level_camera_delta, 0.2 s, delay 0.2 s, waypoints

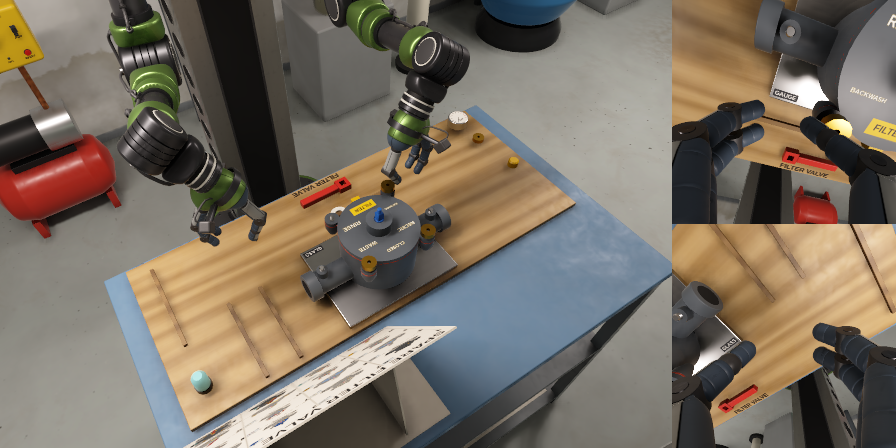R -215 714 533, 0 100 -1, -100 0 2, 50, tips 0 -34 146, 12 33 147, -12 33 146. L 103 746 701, 0 100 0, -72 0 -69, 31, tips 0 23 144, 12 -25 146, -12 -25 146. Base. Camera 903, -4 79 61, 100 5 0

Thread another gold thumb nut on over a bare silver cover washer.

R501500500500500500499t500500500i500500500m500500500 L475500470500500500504t500504501i500500500m500500500 B500500500
